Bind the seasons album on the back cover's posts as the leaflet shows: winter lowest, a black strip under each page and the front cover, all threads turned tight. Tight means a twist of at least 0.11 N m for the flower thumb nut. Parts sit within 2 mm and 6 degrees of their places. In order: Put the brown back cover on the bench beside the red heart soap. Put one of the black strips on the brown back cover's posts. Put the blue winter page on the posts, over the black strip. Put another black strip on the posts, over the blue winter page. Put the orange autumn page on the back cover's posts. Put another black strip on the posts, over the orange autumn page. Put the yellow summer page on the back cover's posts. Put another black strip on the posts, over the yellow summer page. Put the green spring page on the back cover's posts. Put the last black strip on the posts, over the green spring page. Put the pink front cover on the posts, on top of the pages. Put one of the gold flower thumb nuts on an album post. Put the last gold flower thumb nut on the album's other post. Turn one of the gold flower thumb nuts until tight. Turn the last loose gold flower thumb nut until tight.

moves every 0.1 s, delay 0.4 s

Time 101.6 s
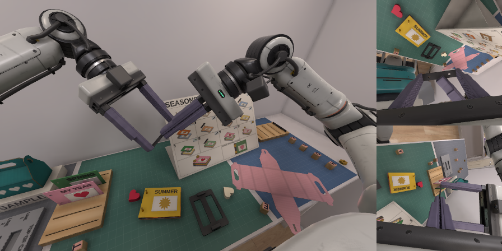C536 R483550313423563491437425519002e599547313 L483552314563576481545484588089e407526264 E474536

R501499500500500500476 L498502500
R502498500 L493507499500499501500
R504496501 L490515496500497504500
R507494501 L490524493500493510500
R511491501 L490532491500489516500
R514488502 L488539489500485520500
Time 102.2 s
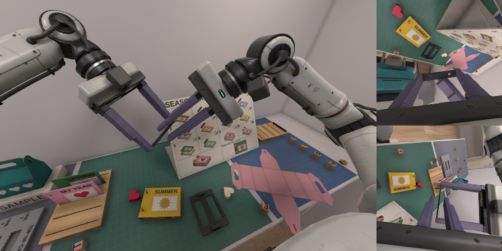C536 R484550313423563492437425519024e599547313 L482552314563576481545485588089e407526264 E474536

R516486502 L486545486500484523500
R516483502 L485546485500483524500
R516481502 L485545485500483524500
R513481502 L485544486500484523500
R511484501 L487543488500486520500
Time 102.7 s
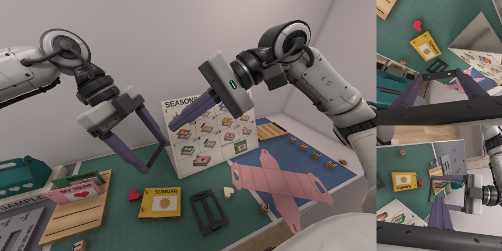C536 R490545314423563492437425519000e603545311 L475572309539592493527496596089e399523258 E474536

R508487501 L491544491500490514500
R506491501 L495538494500494508500
R503494501 L498526497
L499514500
R500499499 L500506500500500500500
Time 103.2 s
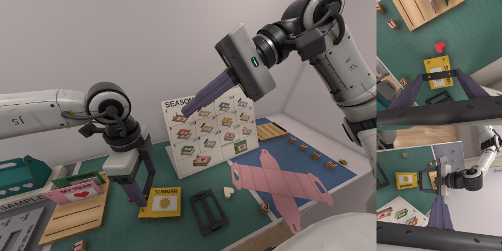C536 R497536315423563492437425519000e605543310 L469594302505600500502500600089e403519260 E474536

hold
hold
L500499500
hold
L499500500
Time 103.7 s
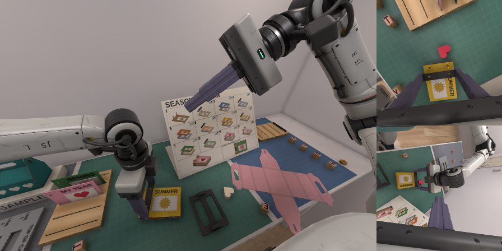C536 R498533315423563492437425519000e605542310 L468604301500600500498500600089e405523262 E474536

L495501500
L492502500
L491504500
L493505500
L496505499
L498505499
L500504500
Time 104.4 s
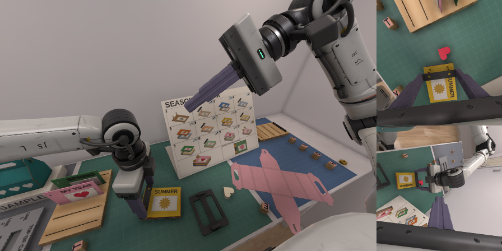C536 R498534315423563492437425519000e605542310 L466605301500600500498500600089e404523261 E474536

L500503501
L500502500
hold
hold
hold
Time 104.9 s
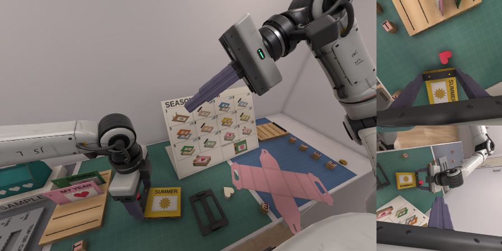C536 R498534315423563492437425519000e605542310 L464607301500600500498500600089e402524261 E474536

L500502500
L500504500
L500506500
L500506500
L500504500
L500502500500500500517
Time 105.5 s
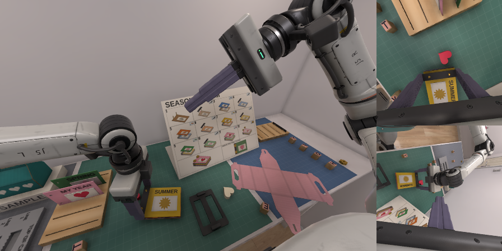C536 R498534315423563492437425519000e605542310 L464608301500600500498500600089e402525261 E474536

hold
hold
hold
hold
hold
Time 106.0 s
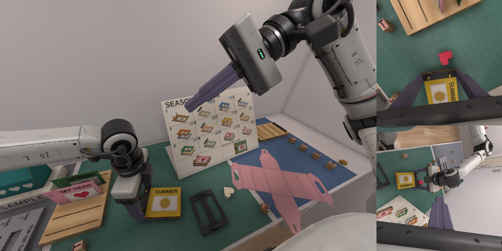C536 R498534315423563492437425519000e605542310 L464610301500600500498500600089e402526261 E474536

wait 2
R494503500498501499524 L500494500
R486507501496504498500 L500486500
R473513501493508496500 L496474498502499500500
R462518500490511494500 L490464495505497501500
R454521500488513493500 L479461488511494502500
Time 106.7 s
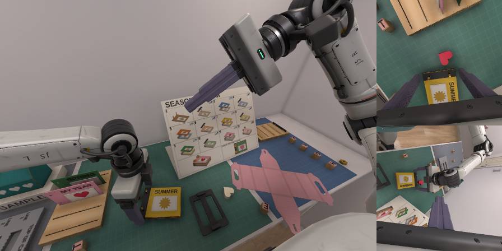C536 R498534315423563492437425519000e605542310 L464610301500600500498500600106e402526261 E474536

R451523500487514493500 L469461482516492502500
R451524500487514493500 L465461480518491503500
R453523500488514493500e455494516 L466462481518490503500
R464517500490511494500e465493509 L474470485514493502500
R475511500493508496500 L483478490509496502500e490490472
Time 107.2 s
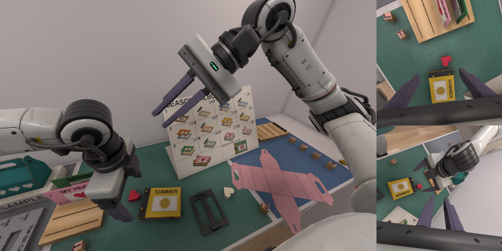C536 R479543315428569493435437543024e590541319 L457593297498599512492487599106e396517254 E474536

R481509502495506498500 L487483493506497502500e497483475
R482509501495505498500 L488483494506497502500e506465467
R481509500495506497500 L487482493507497501500e512457458
R471514500493509495500 L484470493509499502500e506471452
R458519500489512494500 L482456493512501503500e495492450
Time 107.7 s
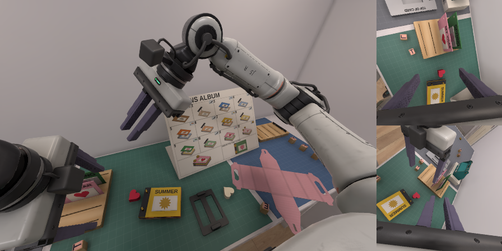C536 R459552315435576493440455566024e569539327 L443577289491592538481461590106e383507231 E474536

R451523499487513493500 L484449496512505504500
R451524499487514493500 L490447500511508504500
R451524499487515493500 L499447506508512504500
R452524499488514493500 L504449510506515505500
R460529500490512494500 L507453512504516505500e502497495
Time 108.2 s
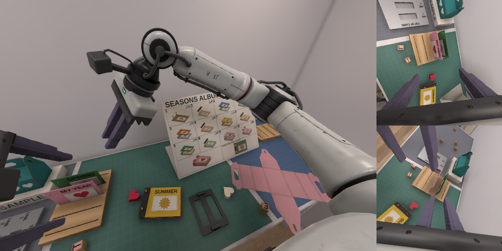C536 R440562316442581490450474583024e547538328 L434557286487582556483443580106e383494203 E474536

R470535500492509496500 L508457512503515504500e503495499
R483532500495505498500 L507467510502512503500e503496502
R493522501 L504480507502508502500
R499512501 L502490503
L501497501
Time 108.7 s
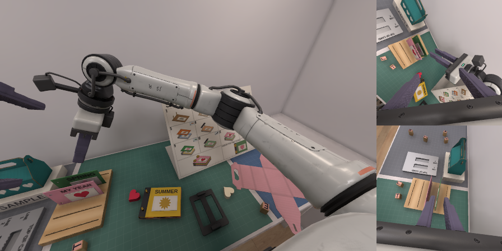C536 R418575315450585486468497595024e526539322 L436532290496575566506434575106e382496197 E474536

hold
R500500500500501500500
hold
hold
R501506500
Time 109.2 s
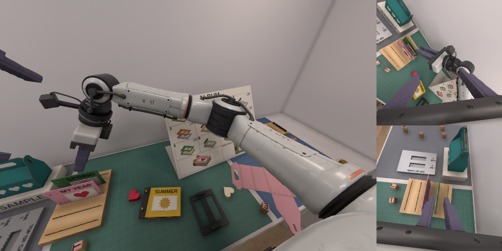C536 R415583315450585485471500596024e522543321 L437524292501574568515433573106e383494198 E474536

R501512499
R502518499
R502520500
R501517500
R500511499
